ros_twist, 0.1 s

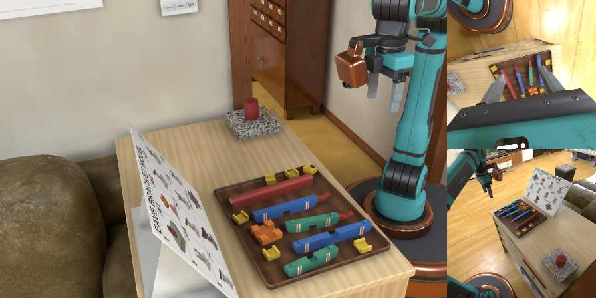R 453 300 313, -1 1 -100, 0 100 1, 72. Camera 1067 1052 764, -24 -82 -53, -95 32 -6

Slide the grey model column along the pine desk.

twist: {linear: {x: 0.060, y: -0.278, z: -0.010}, angular: {x: 0.00, y: 0.00, z: 0.00}}
gripper: {position: 0.072}
